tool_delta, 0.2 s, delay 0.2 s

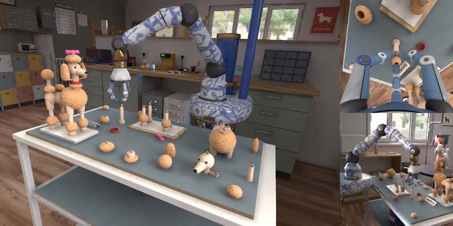R -223 247 941, 0 100 -1, -44 0 -90, 31, tips 0 -24 147, 20 12 147, -20 12 147. Base. Camera 385, 2 31 95, 100 -5 0

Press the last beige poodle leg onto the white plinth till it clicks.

R500500550500500500501t500501500i500500500m501500500
